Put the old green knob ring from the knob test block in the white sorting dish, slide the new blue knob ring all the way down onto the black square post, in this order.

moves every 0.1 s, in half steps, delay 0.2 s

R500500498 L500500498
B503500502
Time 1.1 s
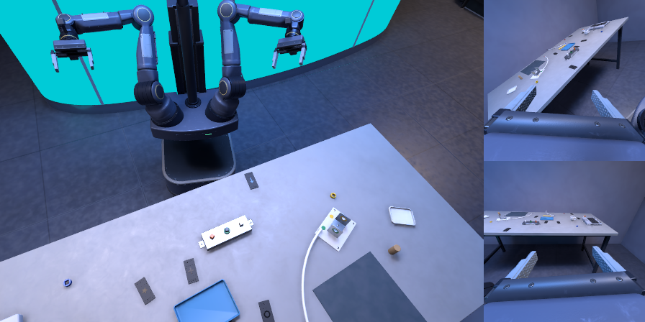C555 R347681476537522410409487460110e393676568 L557680502482534408416544532110e492667577

B512499506
B523497512
B535496518
B545495524
B554495528
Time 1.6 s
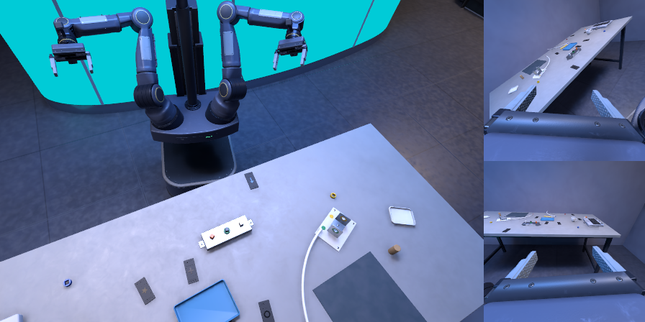C555 R350681464540522411411487457110e392676557 L558680497485534407415544529110e492667570

B561494532
B565494534
B567494535
B566494535
B564494534
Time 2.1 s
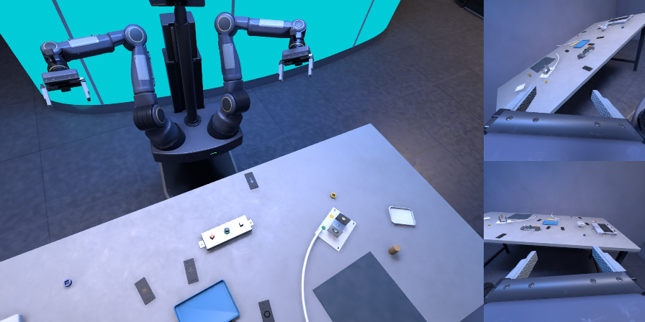C555 R362681420550522416416487447110e394676518 L565680478496534406412544519110e491667543

B561495532
B554495528
B544496523
B534496518
B523497512
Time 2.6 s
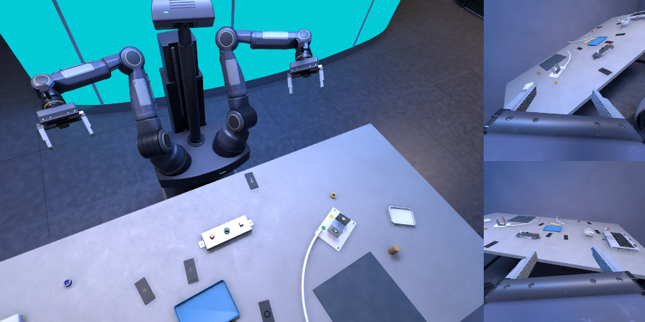C555 R379681382559522422423487438110e399676483 L574680461506534406410544510110e493667518

B510499506
hold
hold
hold
hold
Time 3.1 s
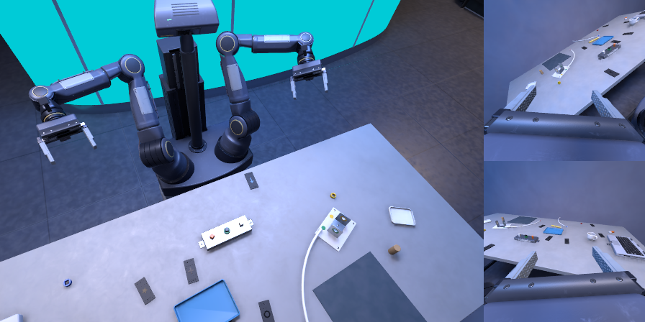C555 R382681375560522423424487436110e400676476 L576680459509534406410544507110e494667513

hold
hold
L498504483501502504460
L496510464504506509460
L491520435508510515460
L485528411513514520460
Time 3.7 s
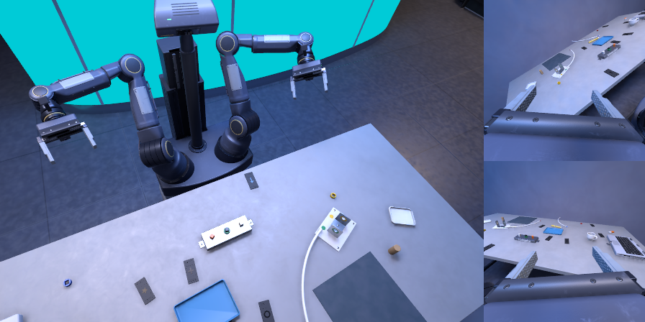C555 R382681375560522423424487436110e400676476 L576681456507534406409542509110e495666512

L478532399515514523461
L475532394515514523500
L472532397515516521500
L468532398516516519500
L466532399514514516500
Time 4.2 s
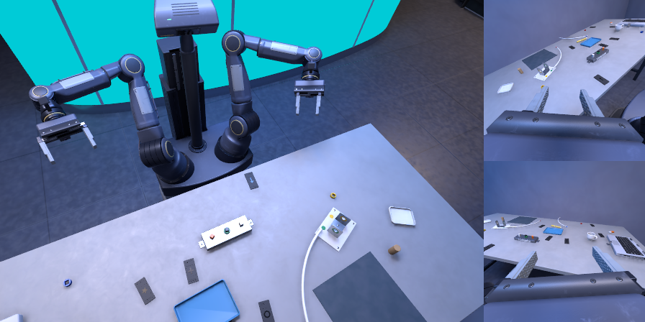C555 R382681375560522423424487436110e401676476 L571688432488545411406522524050e505659505

L461530400515514514500
L457530399515514512500
L456530403516512511500
L453530406514510508500
L450528410512510508500
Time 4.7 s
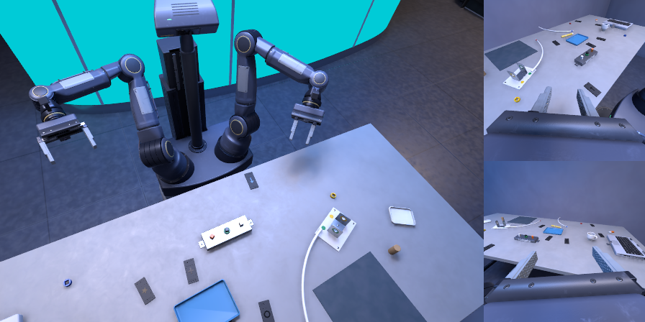C555 R382681375560522423424487436110e400676476 L561697406470554421408505539050e519655498

L452524418511510505500
L453524423512508503500
L450522426510508501500
L449522428508506500500
L449520430509506498500
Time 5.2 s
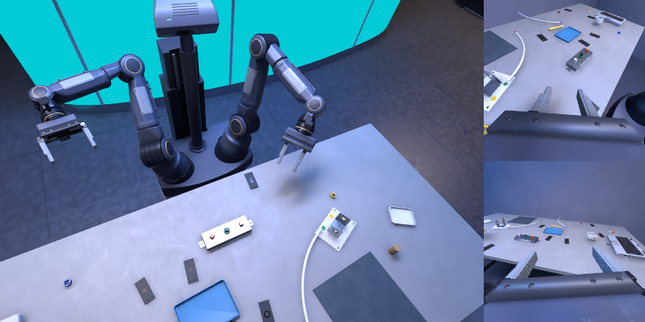C555 R382681375560522423424487436110e400676476 L548704384460561432412494547050e533653488

L448520432507506498500
L444520433507504498500
L441522436505504497500
L441520436505504495500
L440520438506504493500
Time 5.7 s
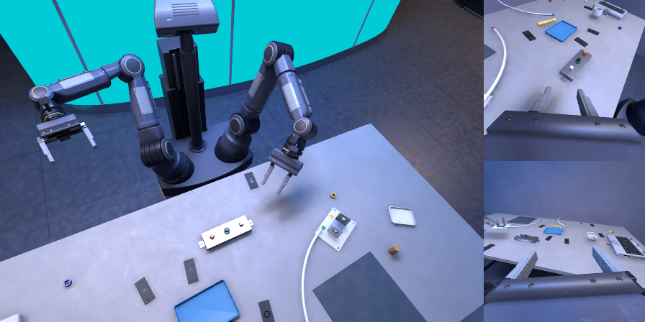C555 R382681375560522423424487436110e401676476 L534710365457567439414492551050e545653474

L440518440504502493500
L435518441502500492500
L435518443502500492500
L434518445502500492500
L437518449502500492500
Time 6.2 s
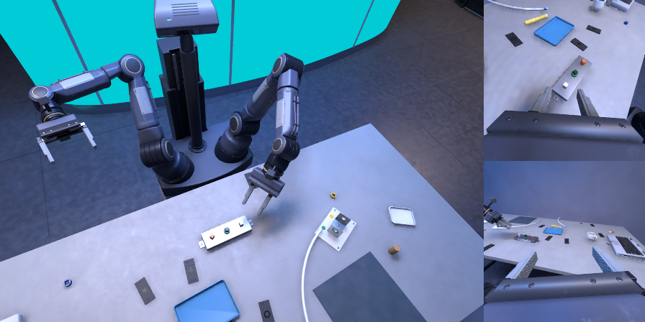C555 R382681375560522423424487436110e401676476 L517715349460572443415495553050e549655455

L440516454503500490500
L458510466
L473506478499500496500
L490502491
hold
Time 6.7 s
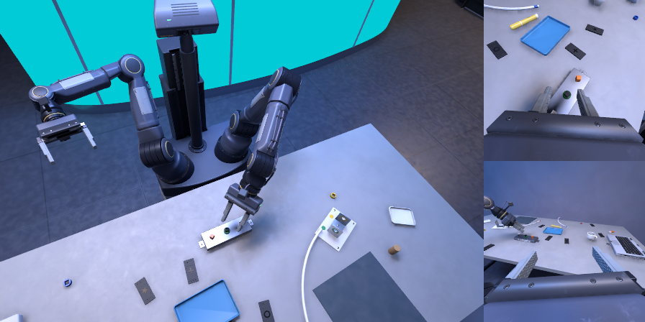C555 R382681374560522423424487436110e401676476 L503719337465576445415499553050e545656442

hold
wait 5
L501498502
hold
hold
hold
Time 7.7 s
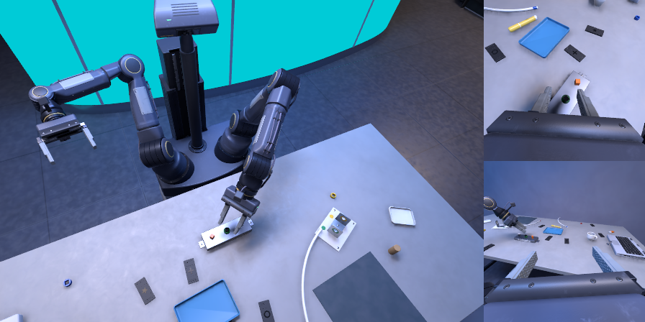C555 R382681375560522423424487436110e400676476 L502720336465575444415500553050e544656441

L497510503500500500492
L495522505
L495530505
L495532505
L497530503
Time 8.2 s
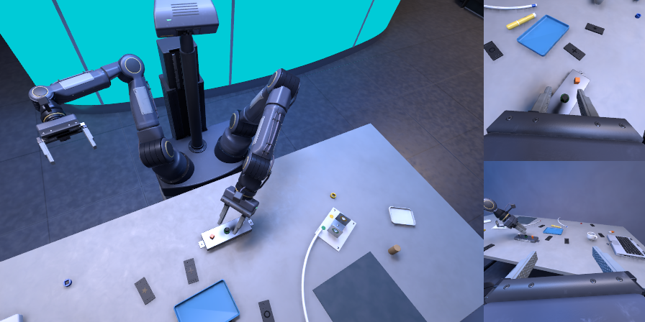C555 R382681375560522423424487436110e400676476 L501724337465576444415500553048e544657441

L499530502
L502526501
L501520502
hold
L500502500
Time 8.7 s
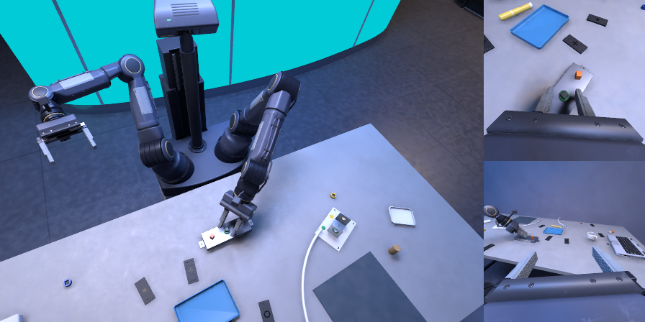C555 R382681375560522423424487436110e400676476 L501731337465576444415500553042e545657438

L500500500
L500500500500500500460
L501498502500500500460
L501498502500500500460
L500500500500500500468
L500500500
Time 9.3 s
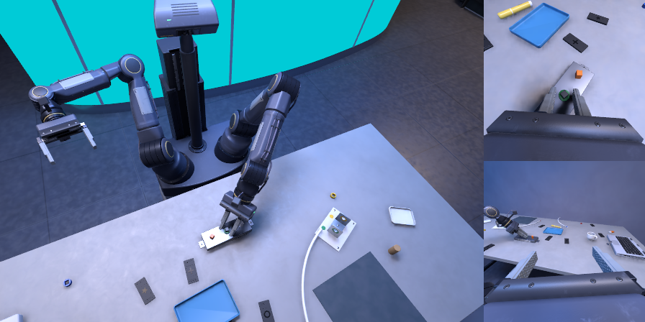C555 R382681375560522423424487436110e400676476 L501731337465576444415500553022e545657438

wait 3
L500484500
L502466501
L508446502
L518438503500496500500
L550436507500490500500
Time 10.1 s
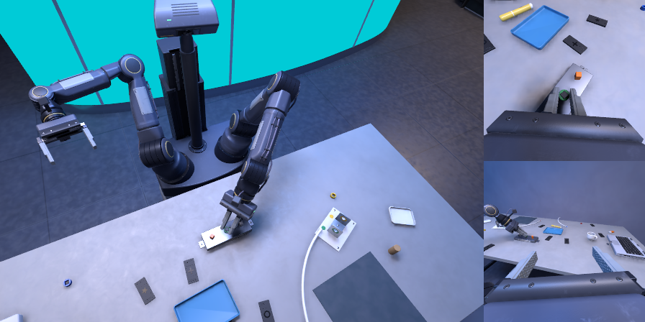C555 R382681375560522423424487436110e400676476 L501727337466576444415500553021e544656441

L579444514500484500500
L601458517499482502500
L609474518499478502500
L616486517498476499500
L613492519498476499500
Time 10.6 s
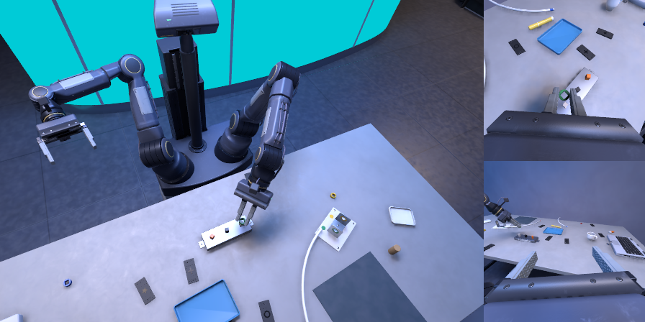C555 R382681375560522423424487436110e400676476 L519713340472575440409500542021e546654452

L617496520498476499500e514502531
L617500520500478500500
L615500519500478500500
L617500520498476499500
L617498520498476499500
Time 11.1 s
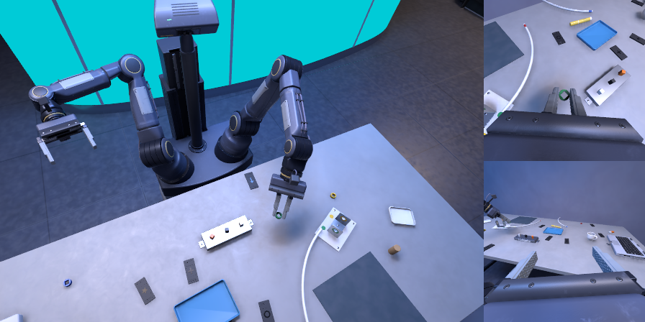C555 R382681375560522423424487436110e400676476 L550711345485575435402500522021e549655460

L615498519498476499500
L617500520498476499500
L617500520498476499500
L615500519498476499500
L617500520498476499500
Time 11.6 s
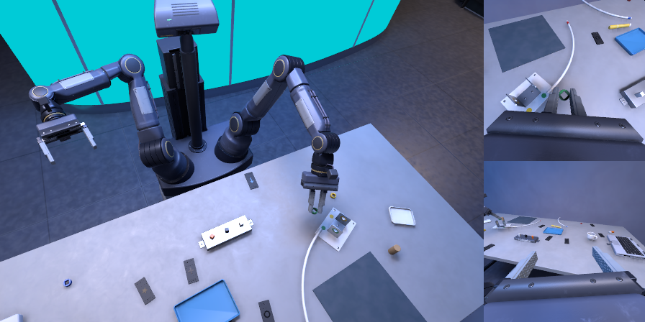C555 R382681375560522423424487436110e400676476 L581711351500573432400500500021e551656461

L614500521498476499500
L616500522498476499500
L616498522498476499500
L616498522498476499500
L614498521498476499500
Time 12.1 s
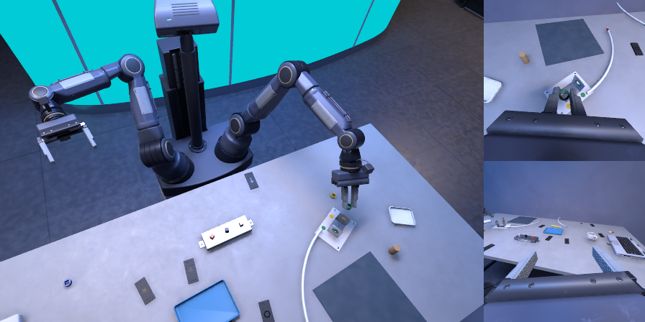C555 R382681375560522423424487436110e400676476 L612711356514572433402500479021e557659457

L616502522499476498500e540530474
L616506522499476498500
L614510523499478498500
L600518519498480499500
L585530517498484499500
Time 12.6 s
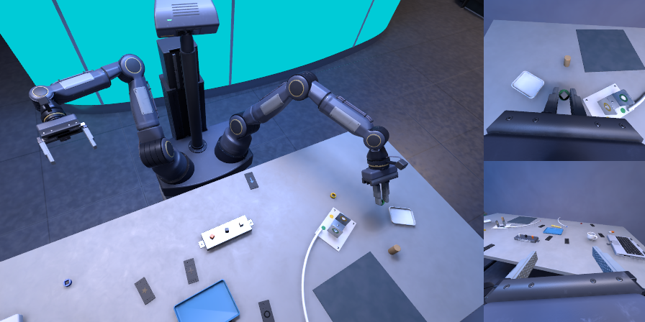C555 R383681375560522423424487436110e400676476 L642712362529572436409500459021e567667449

L569542513499488498500
L551548510501492498500
L529542506
L516530502
L506514502
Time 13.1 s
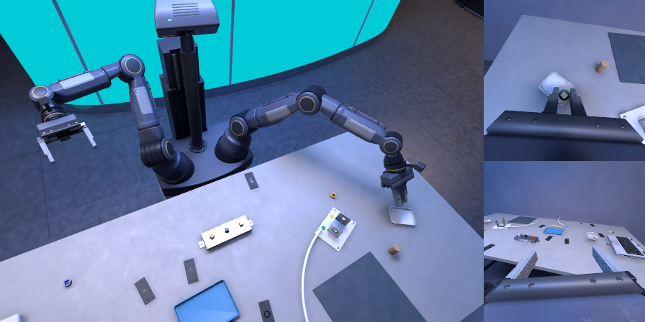C555 R383681375560522423424487436110e400676476 L661722366536571440414500449021e575676444

hold
hold
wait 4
L496498501
hold
L498498499
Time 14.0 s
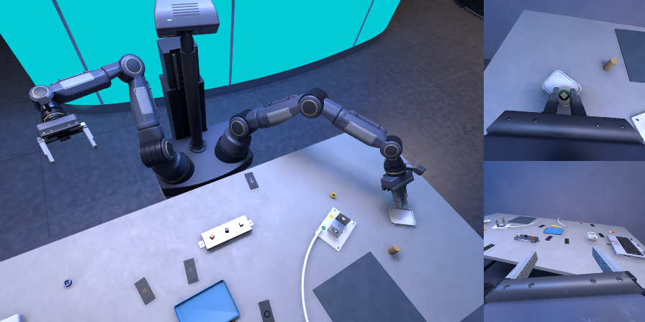C555 R383681375560522423424487436110e400676476 L663725366536571440414500449021e576677444

hold
hold
L507506491
L515514481
L524524473498500499500
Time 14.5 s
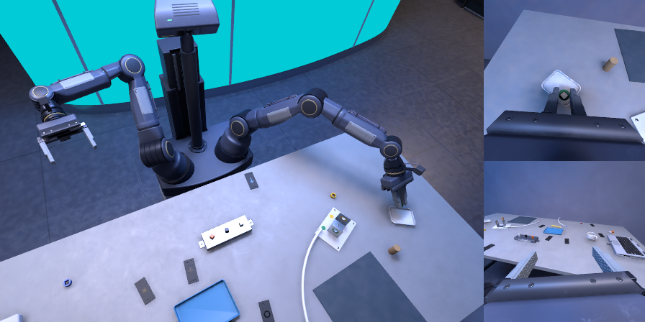C555 R383681375560522423424487436110e400676476 L663725365536571440414500449021e577678444

L526526472
L518528480
L509526490
L502520499
L500518500500500500510
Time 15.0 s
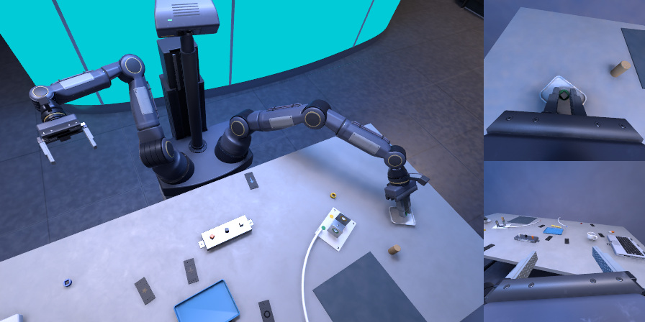C555 R383681375560522423424487436110e400676476 L668733360536571439414500449021e581686438

L498510499
hold
hold
hold
hold
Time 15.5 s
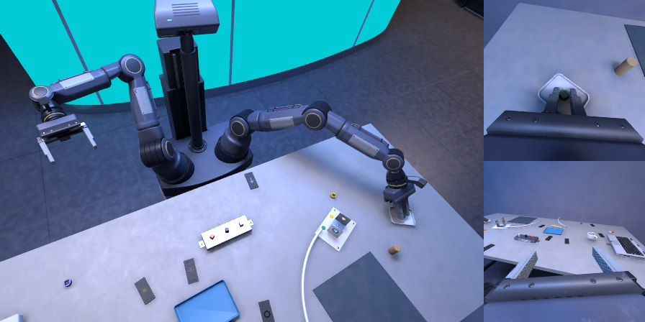C555 R383681375560522423424487436110e400676476 L668735360536571439414500449031e582687438

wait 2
R497506487504500501466 L499480502
R498514470507498504500 L499460504
R497526443512496508500 L494438507
R497536422516496509500 L489428516500498500500
R496544408520496512500 L483422533502496501500
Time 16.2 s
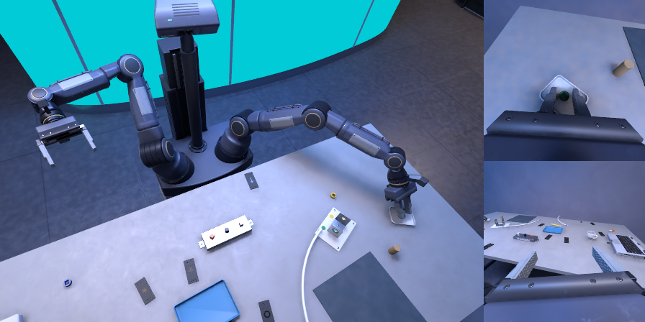C555 R383683370561526425425488435109e398673471 L668730360536571439414500449031e581685438

R495544405522496512500 L476426549504496501500
R495544405521494514500 L464436569503494503500
R496544403519494514500 L457444588505494504500
R496544403519494514500 L451448596505492504500
R494542407519496514500 L451452594505492504500
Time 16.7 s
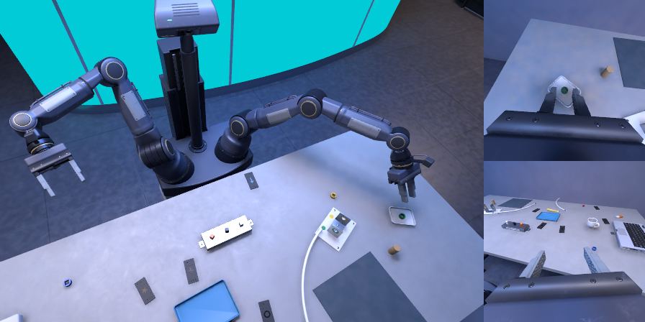C555 R382694346560546435430492429076e390661445 L662712372538572442416500445031e571670448

R495542412519496514500 L458458584505494504500
R497538422518496511500 L467468568505496504500
R498532431516496511500 L475478551503496503500
R498524439511496511500e592490339 L485484533
R495522449508496510500 L493492517501498502500
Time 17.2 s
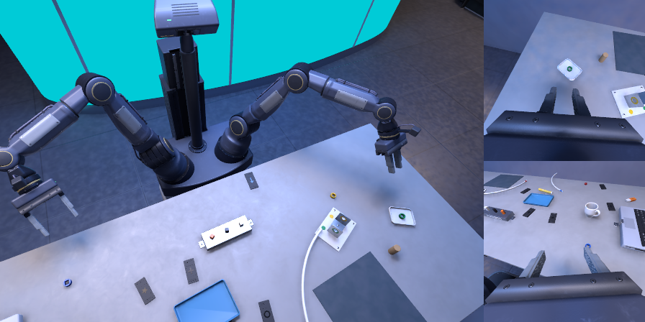C555 R381705322557563447434497425076e398653409 L651701394539576448420501440031e558659462

R495526451508498508500 L494494513
R496532447509498507500 L493494511
R496540439510496509500
R496550439510496509500 L499498502
R497552449509496507500
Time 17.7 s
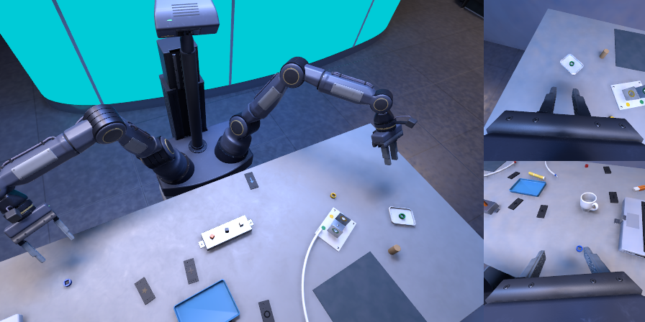C555 R381713308553572455437498422076e411660379 L649699398539576449421500439031e556658464

R496542468
R499530481501500502500
R500516494
hold
hold
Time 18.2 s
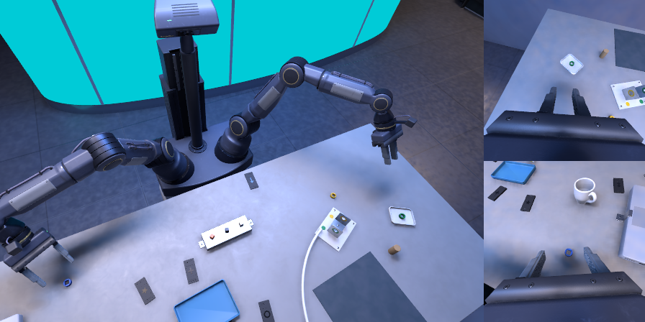C555 R380724297551577461439500421076e411666369 L649699398539576449421500439031e557658464

R500498500
hold
hold
hold
hold
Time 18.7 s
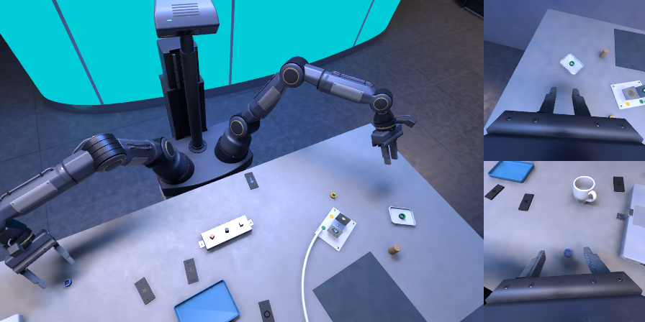C555 R381724297551577461439500421076e411666369 L649699398539576449421500439031e557658464

hold
R499498504
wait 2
R499498502
hold
R499498502500500500466
R501506496
R505518489
R509530482
R511536482501502498500
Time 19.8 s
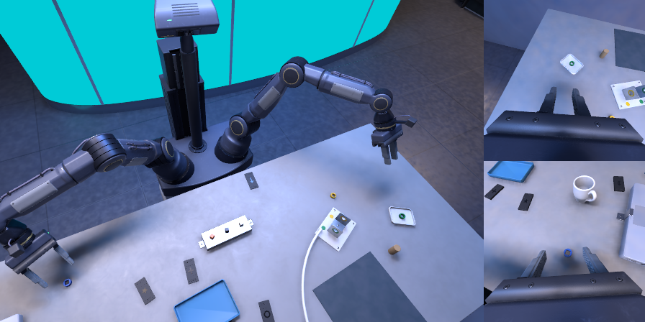C555 R381726296551577461439500421058e411667368 L649699398539576449421500439031e557658464

R508536488e508514479
R504532493e509512484
R502528499e505508489
R502522501
R499514502
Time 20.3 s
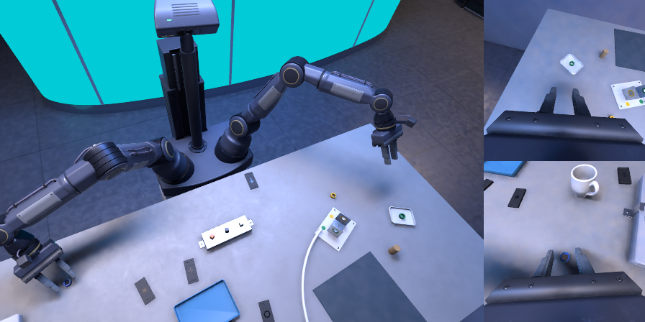C555 R383735293551577461438501422042e412670363 L649699398539576449421500439031e557658464

hold
hold
R499498502498500501460
R499498502498500501460
R499498502500500500460
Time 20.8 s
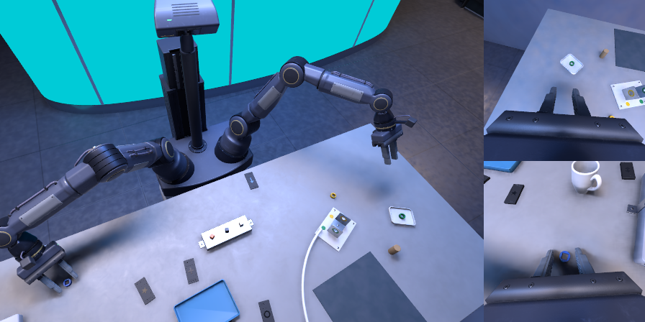C555 R383737293551576460438500421042e412670363 L649699398539576449421500439031e557658464

hold
R499498502500500500463
hold
hold
hold
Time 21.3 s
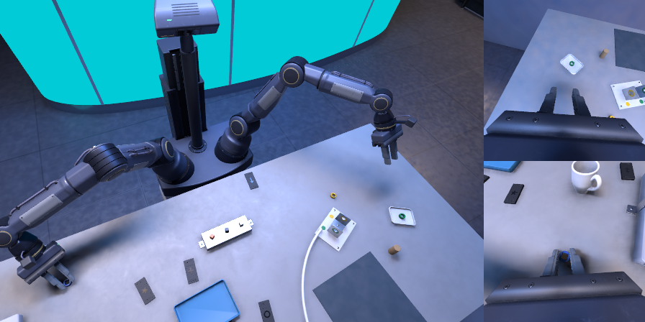C555 R383737293551576460438500422021e412670363 L649699398539576449421500439031e557658464

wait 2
R500482500
R504464501
R519444507500494500500
R541434516500486500500
R566432524500478500500
R587438532500472500500e527464545
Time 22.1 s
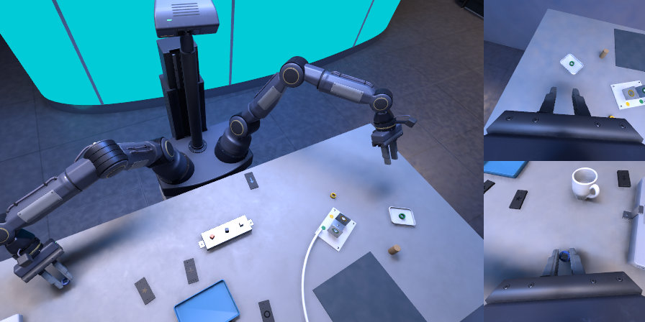C555 R386729294552576461440500420021e413666368 L649699398539576449421500439031e556658464

R600450538501468498500e528466547
R607464540501464498500e525470546
R609478540501464498500
R607488540500464500500
R611494541500462500500
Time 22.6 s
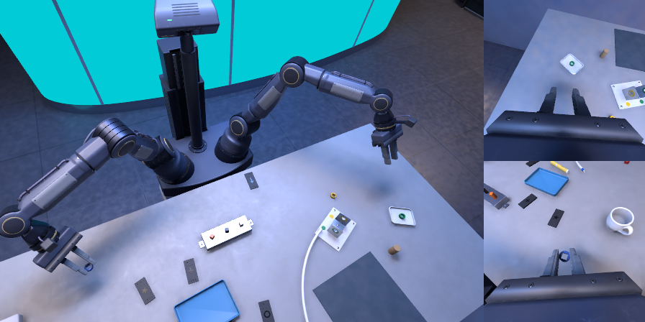C555 R410716303560576476464500407021e420657381 L649699398539576449421500439031e556658464

R611496541500462500500
R611498541500462500500e521490520
R607498542502464501500
R609500542502462499500
R605498541501464498500 L499498502
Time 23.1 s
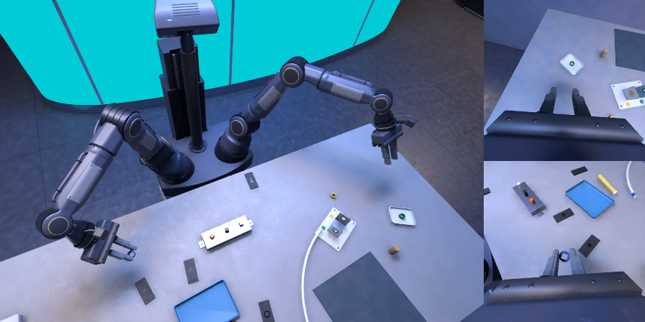C555 R439715313564577498497499400021e424654389 L649699398539576449421500439031e557658464

R605498539500464500500
R605498539500464500500
R609500540500462500500e547504494
R605500541501464498500e552508492
R601506538501466498500e552510492
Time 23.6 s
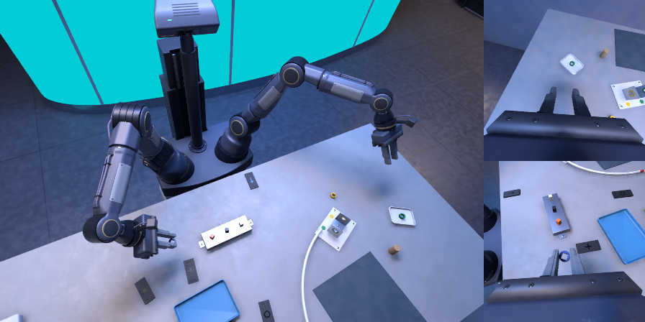C555 R468715324561577520530500405021e432653389 L649700398539576449421500439031e557658464

R592514534499470498500e549512489
R579524530500476500500
R560530523500482500500
R537530514 L498498501
R519526507499496498500
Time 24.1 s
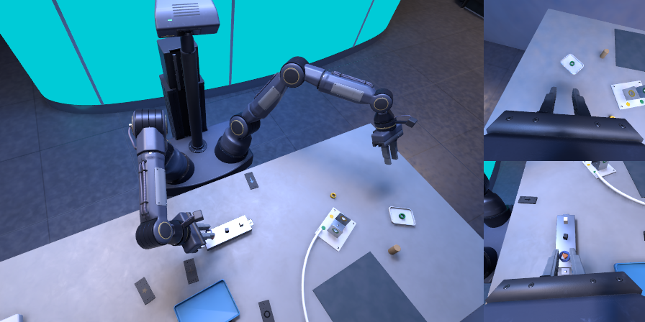C555 R492719333553577536555500417021e444656386 L649700398539576449421500439031e557658464

R505514504
R498504501500500500500
hold
hold
hold
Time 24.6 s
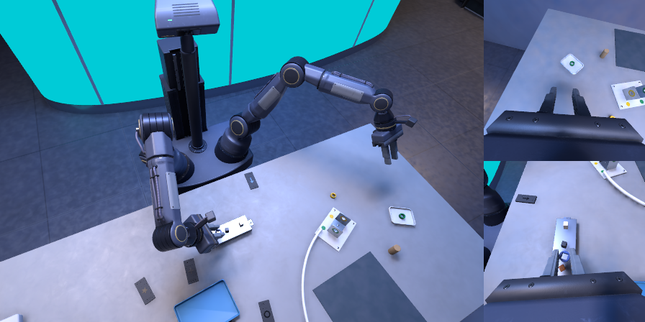C555 R496723335553577537558500418021e446657386 L649700398539576449421500439031e557658464

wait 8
R507502506
R517504513
R525506521
R529506523
R522506518
R513508512
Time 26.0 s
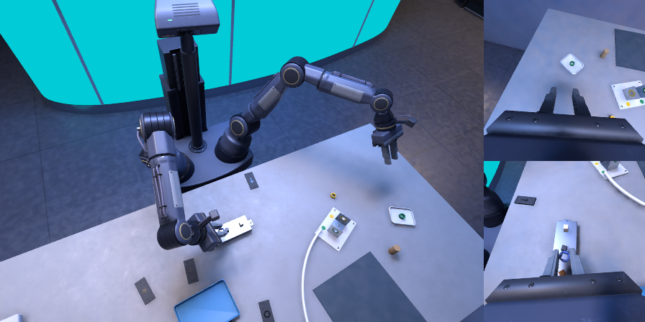C555 R500725338553577537558500418021e447657388 L649700398539576449421500439031e557658464

R505508505
R499510502
R496510499
R498510499
R498506501
